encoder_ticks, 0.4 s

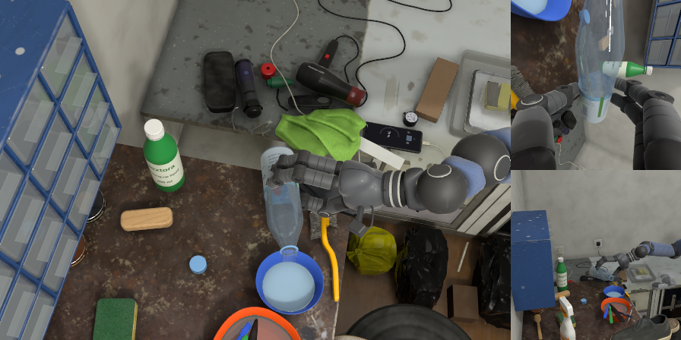R joints -30 36 45 125 -20 -59 69, 524 -843 96, 63 -65 -42, 22 -37 90, 52, tips 0 -38 176, 15 37 177, -15 36 178. Torso joints 586. Camera 798 -530 992, -24 -37 -90, -84 55 0
1708,2462,2555,3467,1824,1374,2828,52,0,-38,176,15,37,177,-15,36,178,586

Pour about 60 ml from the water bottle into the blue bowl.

1693,2470,2548,3465,1850,1379,2785,37,0,-26,174,15,28,176,-15,28,176,587
